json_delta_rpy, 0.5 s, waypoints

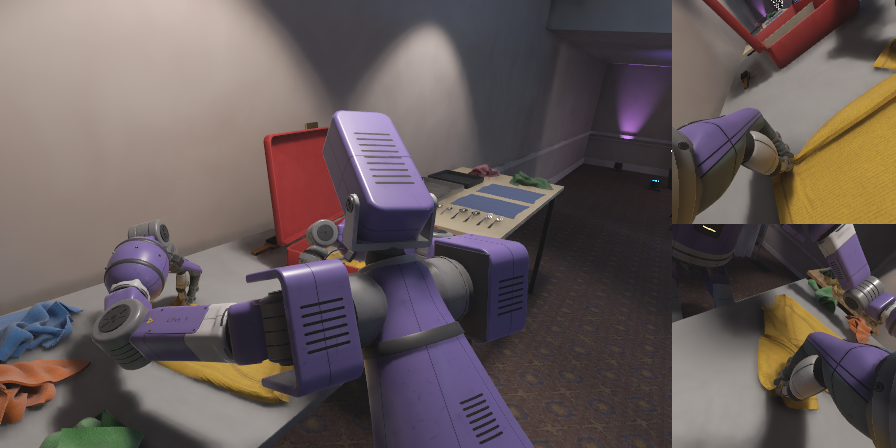R 420 -13 16, 2 -3 -100, -53 85 -3, 0, tips 14 40 125, 21 49 125, 5 50 126, -13 47 122. L 632 200 16, -2 3 -100, -53 85 3, 0, tips 15 -40 125, 22 -53 126, 5 -51 125, -13 -48 121. Base. Camera -446 494 604, 79 -53 -31, -53 -84 9

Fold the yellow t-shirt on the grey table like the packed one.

{"right": {"position": {"x": -3.5, "y": 5.8, "z": 34.6}, "rotation": {"roll": 0.3, "pitch": 0.3, "yaw": 0.0}, "thumb": {"thumb_x": 7.6, "thumb_y": 46.3, "thumb_z": -30.3}, "index": {"index_x": -3.7, "index_y": -27.7, "index_z": -16.6}, "middle": {"middle_x": 0.4, "middle_y": -15.5, "middle_z": -8.8}, "ring": {"ring_x": 0.0, "ring_y": -0.1, "ring_z": 0.0}}, "left": {"position": {"x": -2.2, "y": 4.5, "z": 18.8}, "rotation": {"roll": -5.7, "pitch": -3.5, "yaw": 0.2}, "thumb": {"thumb_x": 7.2, "thumb_y": -46.7, "thumb_z": -30.1}, "index": {"index_x": -3.6, "index_y": 31.0, "index_z": -17.2}, "middle": {"middle_x": 0.0, "middle_y": 13.1, "middle_z": -7.5}, "ring": {"ring_x": 0.0, "ring_y": 0.2, "ring_z": -0.1}}, "base": {"forward": -0.1, "left": -0.2, "turn_left": 0.0}}
